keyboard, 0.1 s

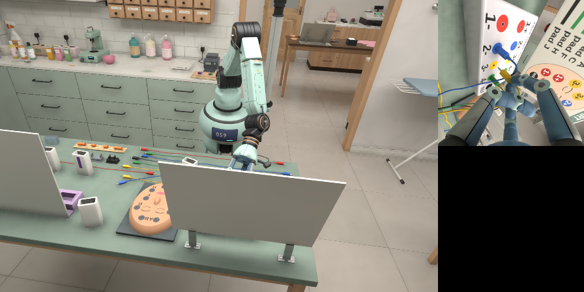R 86 634 741, -31 60 -74, -24 -80 -55, 14, tips 0 29 102, 7 4 144, -8 4 144. Base. Camera 755, 2 54 84, 100 -4 0

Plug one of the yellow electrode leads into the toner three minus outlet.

> f2 s1 x14
